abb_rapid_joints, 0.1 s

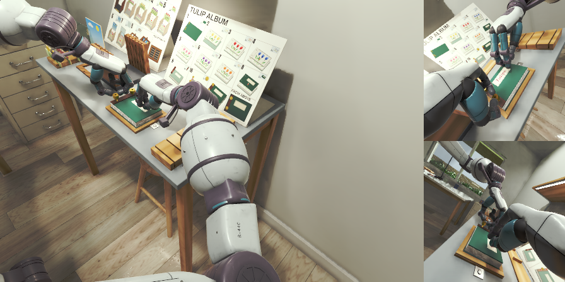R joints 99 26 -70 98 115 -43 -50, 656 214 67, -8 57 -82, -11 81 58, 0, tips 21 51 153, 34 64 155, 9 64 155. L joints 143 84 -113 130 70 -51 30, 608 329 54, 0 -1 -100, -93 38 -1, 4, tips 24 -39 133, 27 -72 136, 9 -55 80. Torso joints 297. Base. Camera 369 -446 578, 48 54 -69, 78 -62 6
T_ROB_R: MoveAbsJ [98.6,25.6,-69.5,98.1,115.2,-42.6,-50.2], vmax, fine, tool0;
T_ROB_R: g_MoveTo 0.0;
T_ROB_R: Set_thumb [21.5,51.2,153.1];
T_ROB_R: Set_index [34.0,64.4,154.9];
T_ROB_R: Set_middle [9.3,64.4,154.6];
T_ROB_L: MoveAbsJ [143.2,84.5,-112.8,130.3,70.5,-51.1,30.4], vmax, fine, tool0;
T_ROB_L: g_MoveTo 3.8;
T_ROB_L: Set_thumb [24.0,-39.3,133.4];
T_ROB_L: Set_index [26.8,-71.9,135.9];
T_ROB_L: Set_middle [9.0,-55.3,79.6];
Set_torso [296.9];
Set_base [0.0,0.0,0.0];

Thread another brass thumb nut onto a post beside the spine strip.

T_ROB_R: Set_thumb [21.5,53.6,152.3];
T_ROB_R: Set_index [33.6,63.0,154.4];
T_ROB_R: Set_middle [9.0,62.3,153.1];
T_ROB_L: MoveAbsJ [142.6,84.4,-113.0,130.3,69.8,-50.6,30.7], vmax, fine, tool0;
T_ROB_L: g_MoveTo 0.0;
T_ROB_L: Set_thumb [24.4,-45.1,131.2];
T_ROB_L: Set_index [27.9,-65.8,132.8];
T_ROB_L: Set_middle [8.9,-55.3,79.5];
Set_base [0.1,0.0,0.0];
